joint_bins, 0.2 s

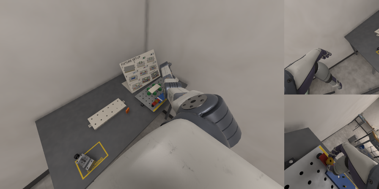R joints 37 37 32 33 -29 -100 114, 359 -721 68, 0 -1 -100, -96 -29 0, 22, tips 13 28 124, 23 65 126, 7 64 125, -10 43 56, -22 42 51. L joints -33 71 82 117 89 -103 9, 331 511 484, 0 0 -100, -100 0 0, 96, tips 15 12 123, 21 -106 124, 4 -106 125, -13 -107 122, -28 -104 102. Torso joints 874. Base. Head -45 50. Camera 104 -54 721, 45 -45 -77, -71 -71 0

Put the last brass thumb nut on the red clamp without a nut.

125 127 128 135 129 125 124 70 127 122 129 128 133 129 128 133 129 128 128 128 128 128 128 128 127 128 128 128 128 127 255 128 128 128 128 128 128 128 128 128 128 128 128 128 128 128 128 128 128 128 128 128
